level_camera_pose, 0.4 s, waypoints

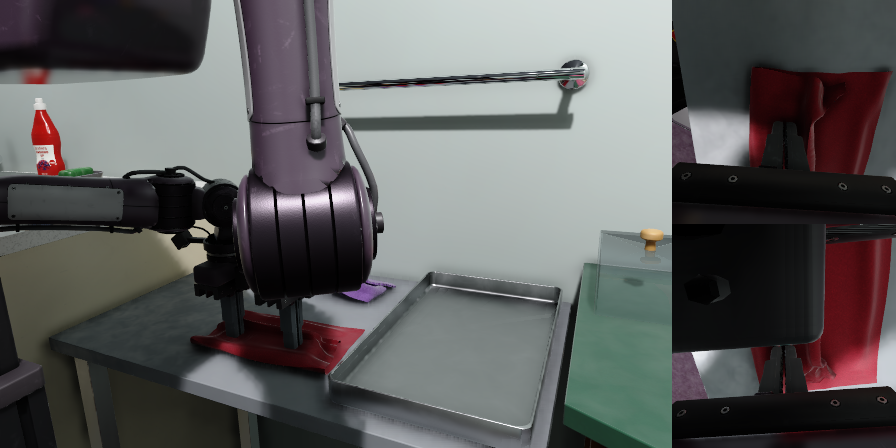R -81 354 696, 0 100 0, 47 0 88, 3. L -180 356 746, 0 100 0, 47 0 88, 2. Base. Camera 1104, -1 25 97, 100 4 0
R480588424500600500547500588003 L455589436500600500547500588002 B500500500

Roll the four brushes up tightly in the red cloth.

R479589421500600500547500588006 L454589434500600500547500588006
